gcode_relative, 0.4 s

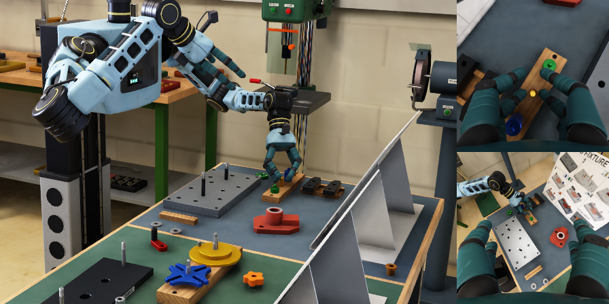R 417 -130 379, 35 67 -65, 83 -54 -11, 112, tips 19 -66 131, 19 66 131, -19 66 131, -19 -66 131. L 501 129 55, 29 -49 -82, -86 -52 0, 18, tips 19 17 131, 19 -17 131, -19 -17 131, -19 17 131. Base. Camera 1067 -1564 655, -38 88 -29, 91 41 3

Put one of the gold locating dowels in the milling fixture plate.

T2 G91 G1 X0.0 Y0.0 Z0.0 A0.0 B0.0 C0.0 S1.6
T2 M100 (thumb) 0.0 -5.1 0.0
T2 M100 (index) 0.0 5.4 0.0
T2 M100 (middle) 0.0 5.3 0.1
T2 M100 (ring) 0.0 -4.1 0.0
